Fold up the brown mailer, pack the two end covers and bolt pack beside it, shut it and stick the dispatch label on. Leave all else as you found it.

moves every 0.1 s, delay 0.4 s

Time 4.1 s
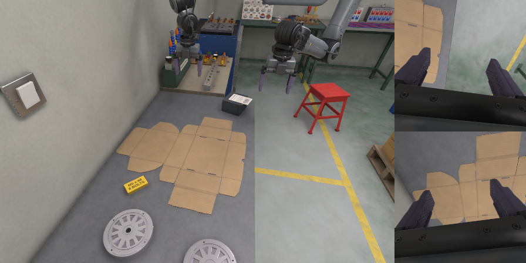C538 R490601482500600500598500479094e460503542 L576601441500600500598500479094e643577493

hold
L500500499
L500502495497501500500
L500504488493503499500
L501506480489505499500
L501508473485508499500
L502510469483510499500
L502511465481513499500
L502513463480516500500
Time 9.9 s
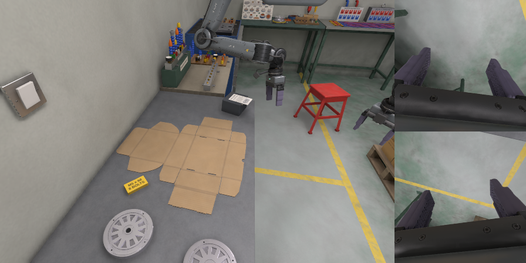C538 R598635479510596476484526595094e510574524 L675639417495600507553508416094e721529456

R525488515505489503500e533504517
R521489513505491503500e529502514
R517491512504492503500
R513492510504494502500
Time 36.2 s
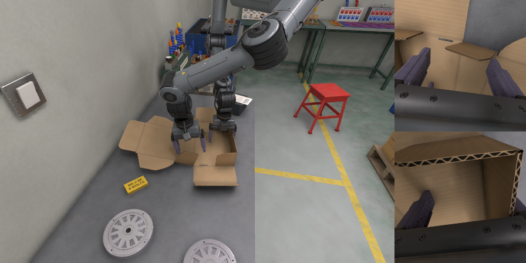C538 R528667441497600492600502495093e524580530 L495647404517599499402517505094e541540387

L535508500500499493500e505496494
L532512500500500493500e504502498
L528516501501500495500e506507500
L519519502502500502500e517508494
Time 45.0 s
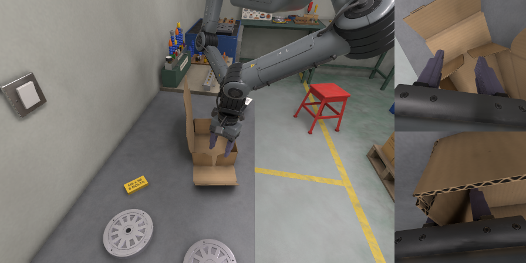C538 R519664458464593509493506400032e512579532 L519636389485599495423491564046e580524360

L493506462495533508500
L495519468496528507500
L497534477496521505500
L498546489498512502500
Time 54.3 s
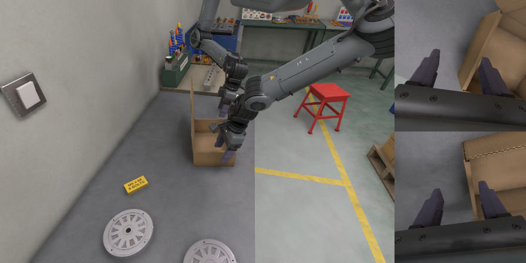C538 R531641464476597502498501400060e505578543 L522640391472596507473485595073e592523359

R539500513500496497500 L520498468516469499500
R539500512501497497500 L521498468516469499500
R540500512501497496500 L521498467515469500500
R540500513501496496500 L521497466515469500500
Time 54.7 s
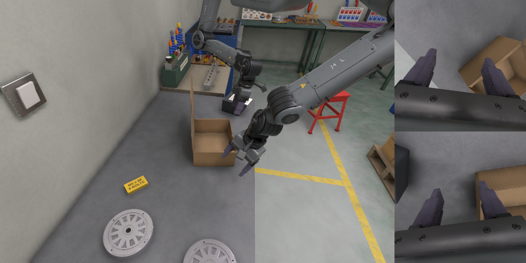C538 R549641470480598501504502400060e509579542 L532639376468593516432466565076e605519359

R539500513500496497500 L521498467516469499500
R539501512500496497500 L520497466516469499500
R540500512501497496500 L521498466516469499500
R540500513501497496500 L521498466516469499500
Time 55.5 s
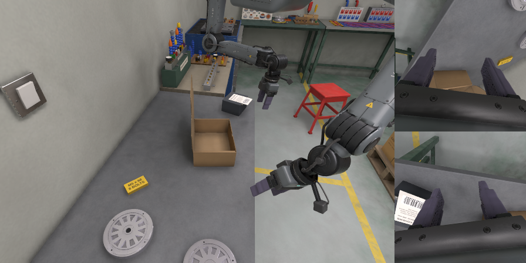C538 R584640480490600500515502401060e522581539 L550636346451584522416461463076e619515361

R539500513500497496500 L521498465515469499500
R536500512500497497500 L520498468514471500500
R522500507 L512499480509482500500
R507500502
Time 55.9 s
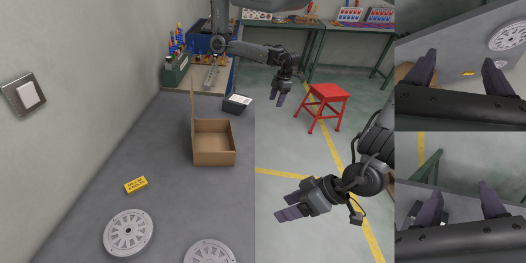C538 R602640486495600500521501402060e532581537 L559635330443581517444477421076e621516363

L498500500500499500500
hold
hold
B501500499
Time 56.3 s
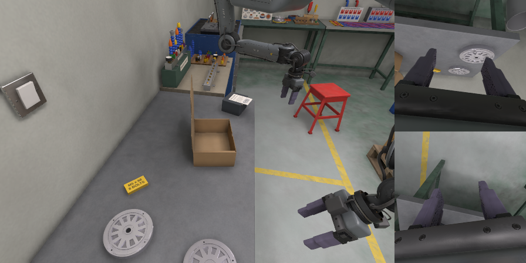C538 R617640490499600500525501403060e541580537 L568634317439579509479495402076e621519364

B506496494
B516489485
B527482475
R495501500500500500500 B536475466
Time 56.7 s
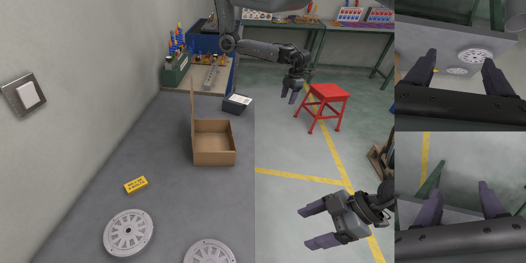C538 R617640490499600500525501403060e541580537 L567634317439579509480496402076e621519364

B542468458
B545464454
R499500502 B547464453
L500501500 B548466453
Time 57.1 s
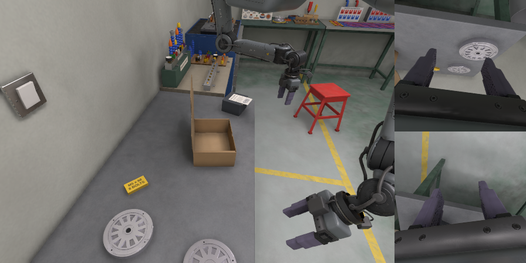C538 R609640489499600501521501402060e535580539 L552634318440579512476496403076e608519362

B545469457
B538474463
B530480471
B519487481
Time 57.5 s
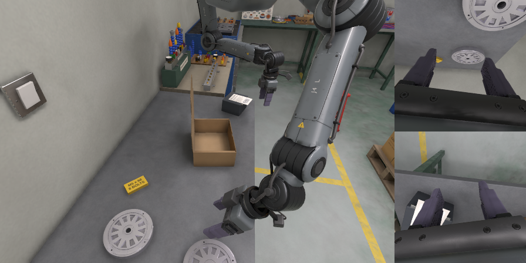C538 R582640487500600501508501400060e517580547 L502634326442579520462496407076e564519361

B506495492
hold
hold
hold
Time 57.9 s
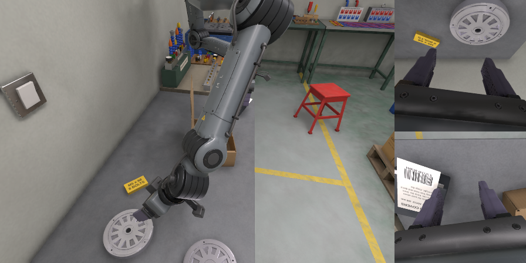C538 R559640487500600501496501400060e501580554 L460634336444579527452496413076e527519365

hold
hold
hold
hold
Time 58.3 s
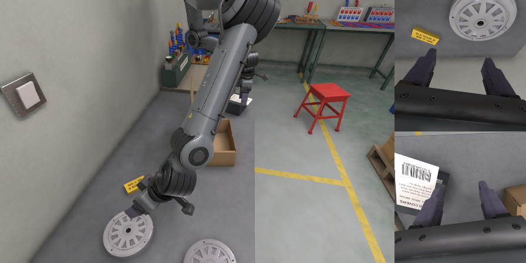C538 R558640487500600501494501400060e500580555 L458634338445579527451496413076e523519365

L499517501
L498534502499499500500
L493540506
L490536506
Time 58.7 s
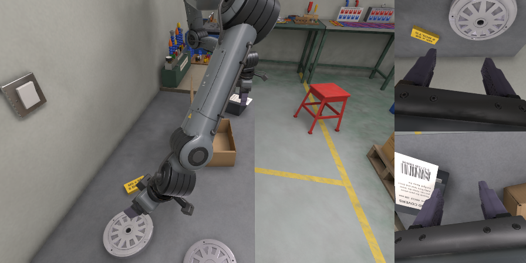C538 R558640487500600501494501400060e500580555 L457634338445579527451495413076e523519365

L492520504
L497506501
hold
hold
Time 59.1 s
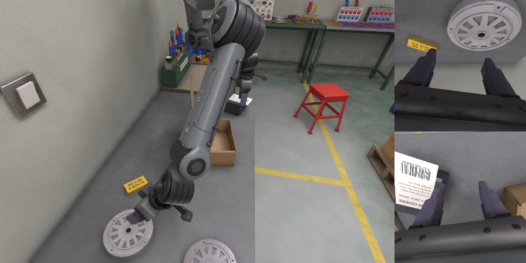C538 R558640487500600501494501400060e500580555 L456646339445579527451495413076e518530369

L493512502500502501500
L486523504500504501500
L487522506500504500500
L494515503
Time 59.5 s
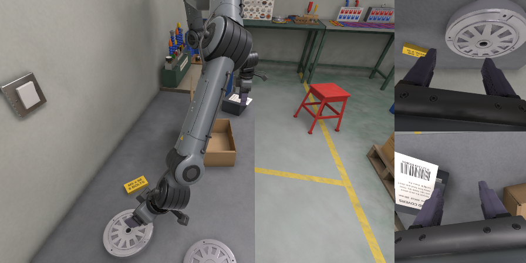C538 R558640487500600501494501400060e500580555 L454651340445579526451495413076e514536372

L500509500
L501505501e486515517
L500503501e491510511
L499501501e499504504
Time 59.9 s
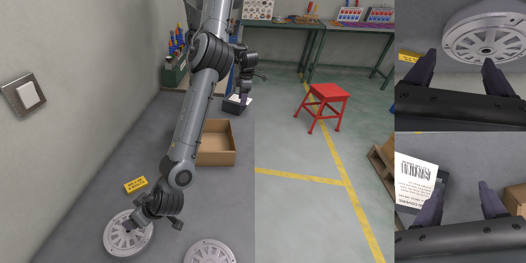C538 R557640488500600501494501400060e500580555 L449658342445578529448495415076e505548380

Le501501500
hold
hold
L500500500500500500474
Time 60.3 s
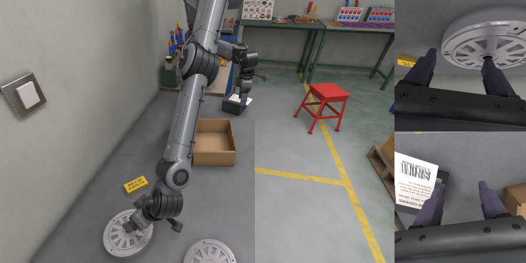C538 R557640487500600501494501400060e500580555 L449661342445579529447494415076e499555388

L500500500
hold
hold
hold
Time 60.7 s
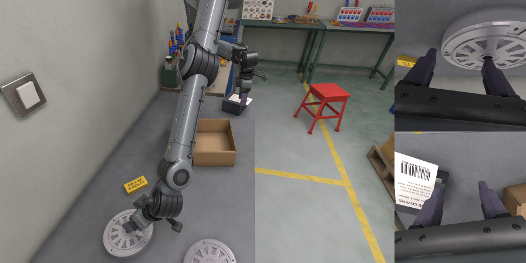C538 R557640487500600501494501400060e500580555 L449661342445579529447494415076e500555388

hold
hold
L500499499e503496495
L500497498e508489488
L500491498
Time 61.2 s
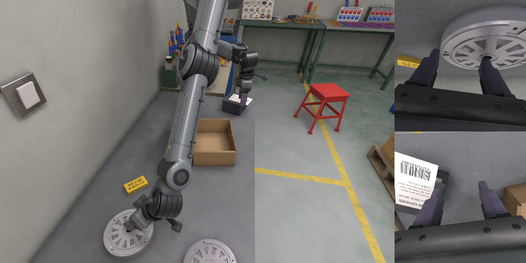C538 R557640487500600501494501400060e500580555 L449661342446579529447495415067e500555388

L500487498
L500485498
L500487500
L500491500
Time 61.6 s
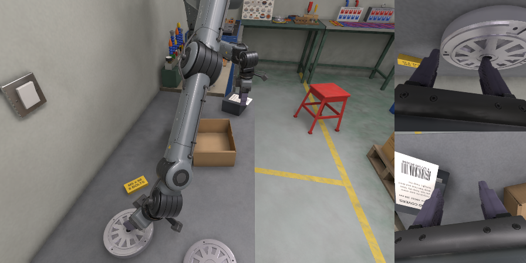C538 R557640488500600501494501400060e500580555 L449660342446579529447495415066e504549382

hold
hold
hold
L500493500
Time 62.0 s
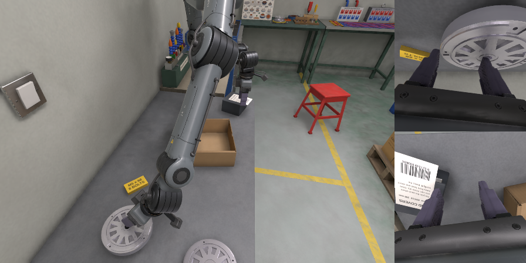C538 R557640487500600501494501400060e500580555 L449655341446579529447495415066e508542376

L502487500
L511485503500498500500
L521487510500497500500
L534489517500496501500
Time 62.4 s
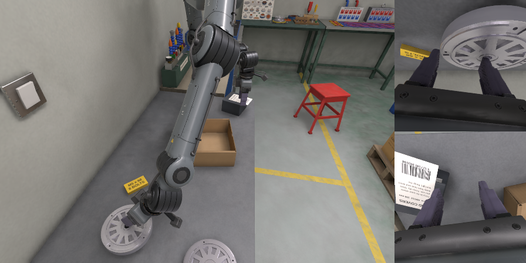C538 R557640487500600501494501400060e500580555 L449654342446579529447495415066e509541375

L541489521500495501500
L544488523501495500500
L544488523501495500500
L544489523500494501500
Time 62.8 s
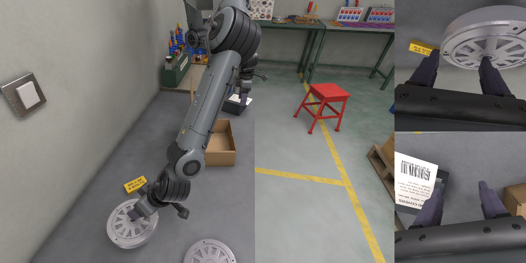C538 R557640487500600501494501400060e500580555 L456648345445579527450494413066e518532370

L544490524500494501500
L545490524501495500500
L545490523500495500500
L544490522500495500500
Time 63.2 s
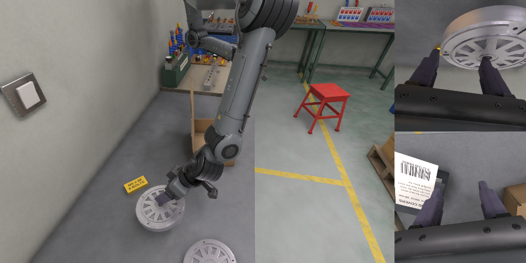C538 R557640487500600501494501400060e500580555 L476643354443579522458494409066e532518366

L544490523500494500500
L542490526500494501500
L539491531500494501500
L532492537500494500500
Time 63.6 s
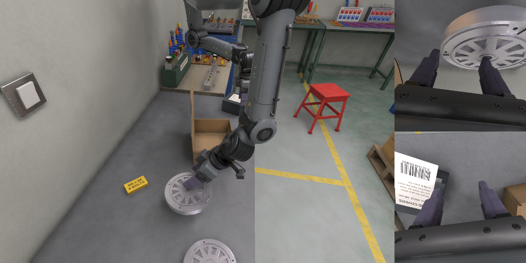C538 R557640487500600501494501400060e500580555 L496638365441579517466494406066e536509365

L523494543500494500500
L512497548500494501500
L504499551501494500500
L499500551501494500500
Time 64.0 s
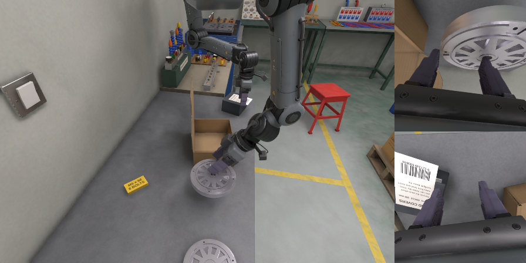C538 R558640487500600501494501400060e500580555 L514634377439579511476494403066e539507365

L497500550500495500500
L497500551500495500500e508528510
L497499551500495500500e508532513
L496499550500495501500
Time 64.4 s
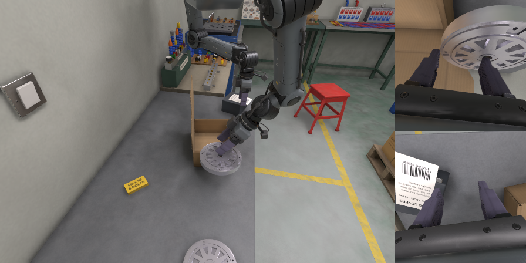C538 R557640487500600501494501400060e500580555 L519633398439579505485495401066e542511367

L497500548500495501500
L497502540500495500500
L496506529500496500500
L493517515e509518515
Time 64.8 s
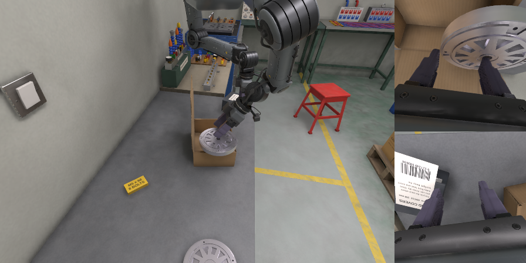C538 R557640487500600501494501400060e500580555 L518633421438579500493495400066e546523371

L491528505
L494536500
L497539499
L500537500
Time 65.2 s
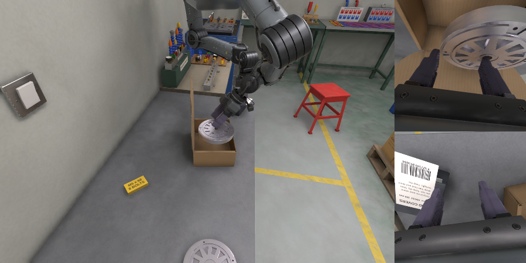C538 R557640487500600501494501400060e500580555 L516635437438578496500495400066e551537380

L501531500
L500521499
L501513500
L501508500
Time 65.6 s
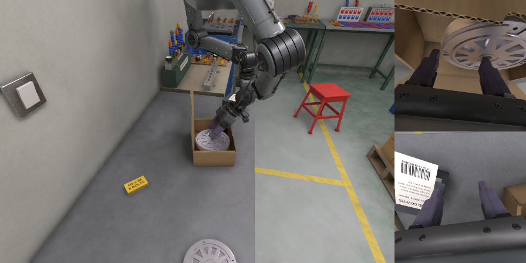C538 R557640487500600501494501400060e500580555 L514652437438578496500495400066e552545386

L500505500500500499510
L500504500500500499507
hold
L500504500
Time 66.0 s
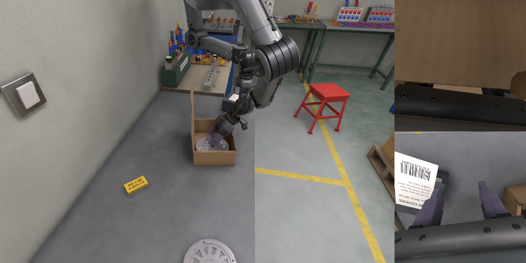C538 R557640487500600501494501400060e500580555 L514660437438578496500495400067e552551391

hold
hold
hold
hold
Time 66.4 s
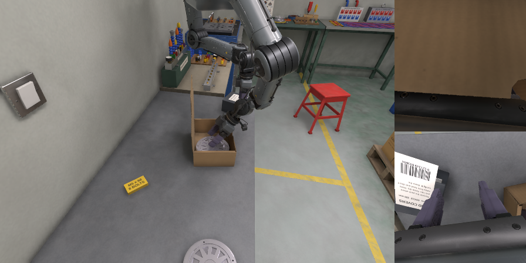C538 R557640487500600501494501400060e500580555 L514661437438579496500495400076e552551392

hold
L502478500
L503455500
L504448499e501474480
L503452496500499500503e499475481
L499469478500496501500e496475481
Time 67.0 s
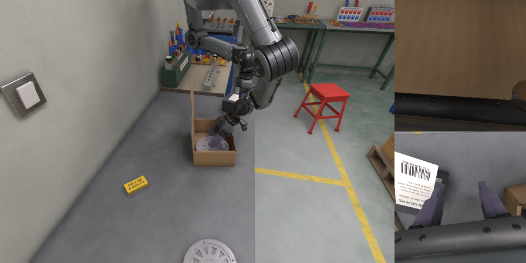C538 R557640487500600501494501400060e500580555 L514661437438579496500495400074e552551392

L496486457500492501500
L494494447499490500500
L495496447500490500500
L496496448500490501500
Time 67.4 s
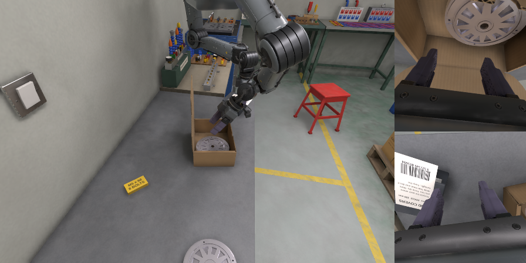C538 R557640487500600501494501400060e500580555 L516641437439579496500495400074e552540383

L496496447500490500500
L496496447500491500500
L496496447500491500500
L496497448500490500500
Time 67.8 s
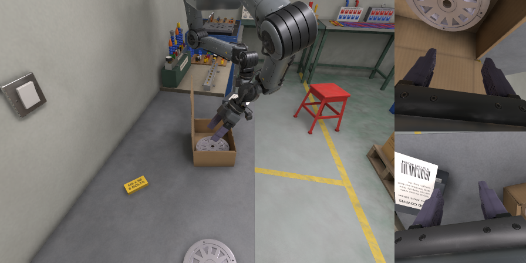C538 R557640487500600501494500400060e500580555 L513637416440579488514495401077e548529375

L495499447499490500500
L496501447499490500500
L496502448500490500500
L497504448500490500500
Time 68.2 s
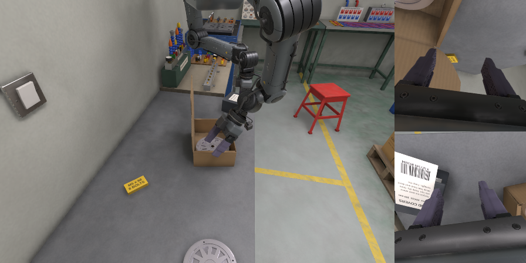C538 R557640487500600500494500400060e500580555 L511635392442579479528495404077e544517369

L496505448500490500500
L496506448500490499500
L496506448500490499500
L497506448500490500500
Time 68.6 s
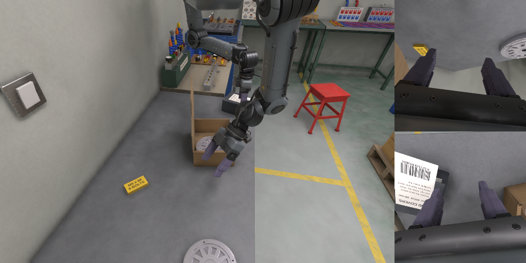C538 R557640487500600501494500400060e500580555 L509635368446578470543495410077e540510366

L497507449500490500500
L496508449500491500500
L495512451500491499500
L492523461500493499500
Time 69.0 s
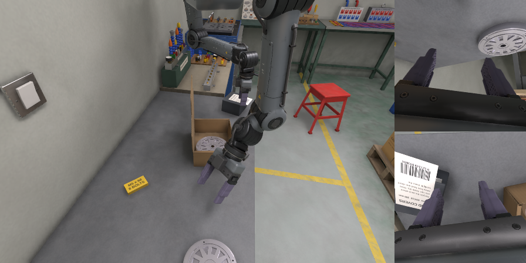C538 R557640487500600501494501400060e500580555 L507638345451579462556495417077e538508365

L489532474
L493524489500499500500
hold
hold
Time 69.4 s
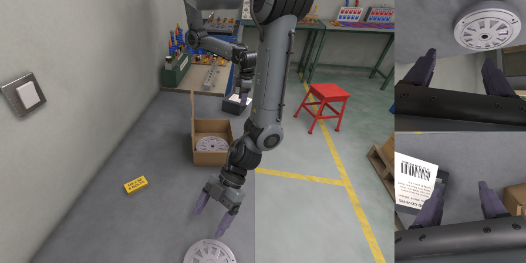C538 R557640487500600501494501400060e500580555 L505642322457579456567495426077e538513366

L500500500
L499503500
L494512496500501500500e494516504
L489521492500502500500
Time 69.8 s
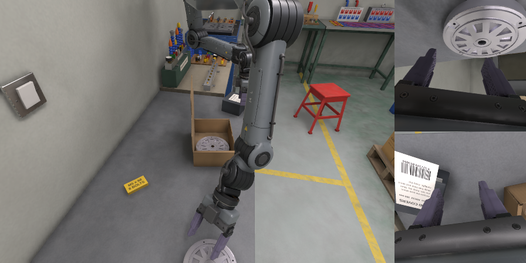C538 R557640487500600501494501400060e500580555 L502651315459579454570495428077e537525369

L490520494
L496515497
L500510498
L500506500
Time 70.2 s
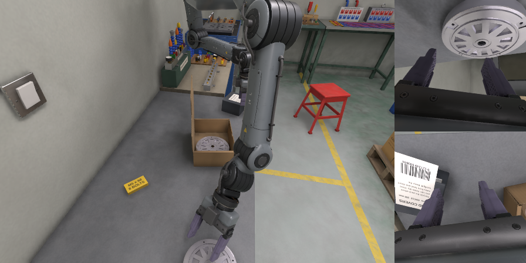C538 R558640487500600501494501400060e500580555 L501654314458579455569495428077e536527370

L500503501
L500501500
hold
L500500500500500500474
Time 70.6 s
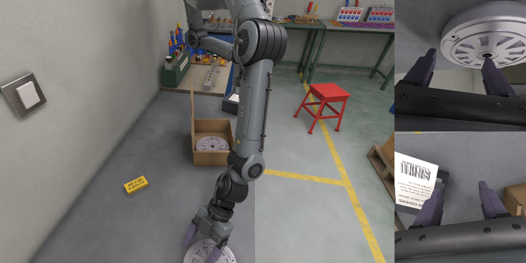C538 R557640487500600501494501400060e500580555 L498661312458579455568495427077e534537374

hold
hold
hold
hold
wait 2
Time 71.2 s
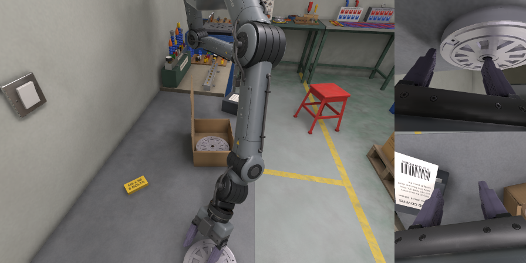C538 R557640487500600501494501400060e500580555 L498662312458579455568495427077e534538375

L500498500
L500495500
L500490499
L500486499
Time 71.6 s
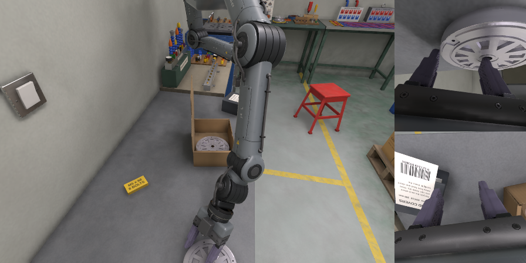C538 R557640487500600501494501400060e500580555 L498662312458579455568495427067e534538375

L500485499
L500487500
L500492500
hold
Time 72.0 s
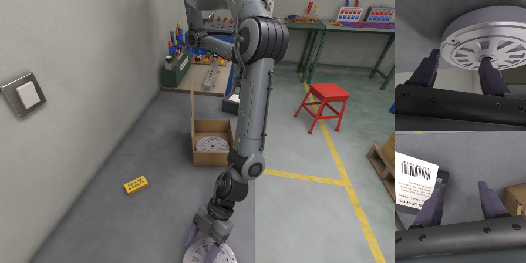C538 R557640487500600501494501400060e500580555 L498659312458579455568495427066e534535373

hold
hold
hold
L500500499
